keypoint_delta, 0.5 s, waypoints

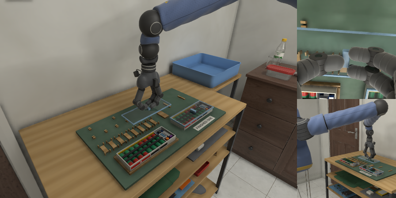R -1 446 700, -1 100 -1, 74 2 68, 5, tips 0 -15 159, 15 12 160, -15 12 161. Base. Camera 520, 0 50 87, 100 -1 0

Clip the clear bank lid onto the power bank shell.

R506501362497498494491500488t500510494i500493496m500493496 B500500500
